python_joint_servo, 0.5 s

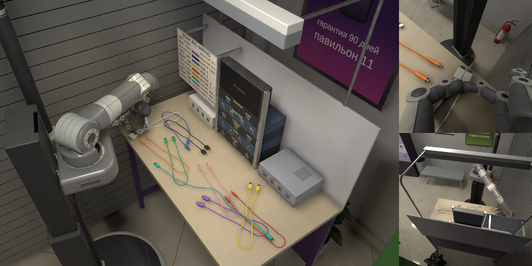R joints -43 95 38 43 -66 116 -115, 296 453 18, -53 -49 -69, -76 63 14, 0, tips 0 -15 156, 30 107 171, 0 4 156, -30 111 168. Torso joints 953. Camera 146 -994 1338, 25 68 -69, 94 -35 0
arm.servo_j([-0.749, 1.658, 0.659, 0.745, -1.154, 2.025, -2.004])
arm.gripper.move(0.000)
arm.move_thumb(0.000, -0.015, 0.156)
arm.move_index(0.030, 0.107, 0.171)
arm.move_middle(0.000, 0.004, 0.156)
arm.move_ring(-0.030, 0.111, 0.168)
torso.move(0.953)

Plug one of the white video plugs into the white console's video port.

arm.servo_j([-0.676, 1.586, 0.714, 0.854, -1.154, 2.010, -1.909])
arm.move_thumb(0.000, -0.007, 0.154)
arm.move_index(0.030, 0.108, 0.170)
arm.move_middle(0.000, -0.005, 0.153)
arm.move_ring(-0.030, 0.103, 0.173)
torso.move(0.952)
